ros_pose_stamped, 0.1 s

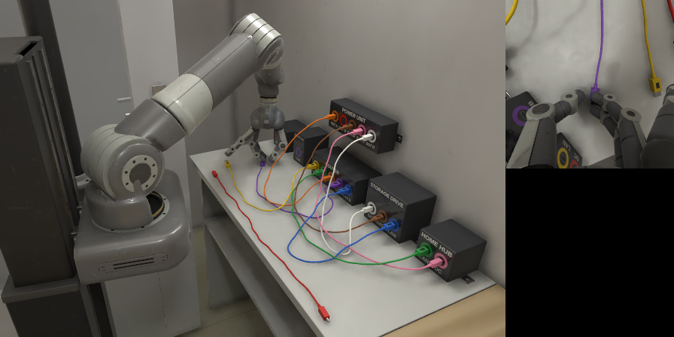R 482 490 34, -6 -12 -99, -92 38 1, 10, tips 0 -21 176, 30 126 155, 0 13 178, -30 11 178. Camera 123 -699 648, 22 85 -47, 97 -25 0
pose: {position: {x: 0.4815, y: 0.4904, z: 0.0341}, orientation: {x: 0.555, y: -0.829, z: 0.033, w: 0.056}}
gripper: {position: 0.0101}
thumb: {thumb_x: 0.0000, thumb_y: -0.0208, thumb_z: 0.1759}
index: {index_x: 0.0303, index_y: 0.1263, index_z: 0.1554}
middle: {middle_x: 0.0000, middle_y: 0.0126, middle_z: 0.1784}
ring: {ring_x: -0.0303, ring_y: 0.0110, ring_z: 0.1781}

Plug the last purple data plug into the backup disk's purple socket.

pose: {position: {x: 0.4823, y: 0.4925, z: 0.0330}, orientation: {x: 0.552, y: -0.826, z: 0.060, w: 0.090}}
gripper: {position: 0.0115}
thumb: {thumb_x: 0.0000, thumb_y: -0.0208, thumb_z: 0.1764}
index: {index_x: 0.0303, index_y: 0.1266, index_z: 0.1558}
middle: {middle_x: 0.0000, middle_y: 0.0135, middle_z: 0.1783}
ring: {ring_x: -0.0303, ring_y: 0.0117, ring_z: 0.1781}
